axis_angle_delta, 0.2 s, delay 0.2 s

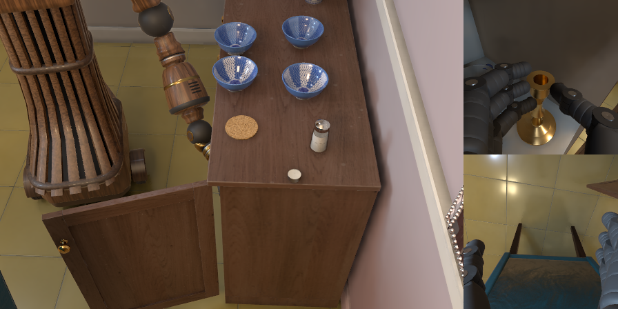R 578 -237 326, 0 0 -100, 0 100 0, 126, tips 0 -75 145, 23 74 147, 0 74 147, -23 74 147. L 512 526 119, 88 41 -24, 42 -91 -1, 22, tips 0 20 144, 23 -19 146, 0 -20 146, -23 -10 145. Camera 1303 355 1236, -64 11 -76, 18 98 -1

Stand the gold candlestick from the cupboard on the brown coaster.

left position: 0.0 0.0 0.0; gripper: 3.9; thumb: 0.0 0.9 0.1; index: 0.0 -0.9 0.1; middle: 0.0 -0.8 0.1; ring: 0.0 -1.8 0.1
